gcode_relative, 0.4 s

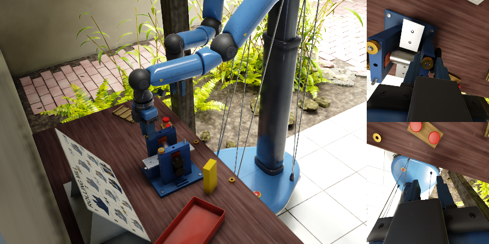R 418 -20 964, 0 0 -100, 50 -87 0, 35. L 652 188 976, 0 0 -100, 15 -99 0, 30. Base. Camera 987 1169 1778, -35 -72 -60, -87 48 -7

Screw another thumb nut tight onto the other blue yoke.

T2 G91 G1 X0.0 Y-0.1 Z0.0 A0.0 B-0.2 C47.8 S30.5
